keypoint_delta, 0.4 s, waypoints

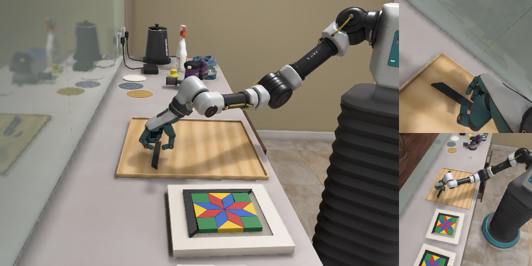R -101 521 1093, 1 100 0, -100 1 -3, 13, tips 17 27 106, 17 66 107, 6 44 74, -10 40 66, -22 39 60. Base. Camera 548, 2 38 92, 100 -6 0

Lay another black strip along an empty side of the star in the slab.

R497505504503500501494500501t500499500m500500499r500500500l500500500 B500500500
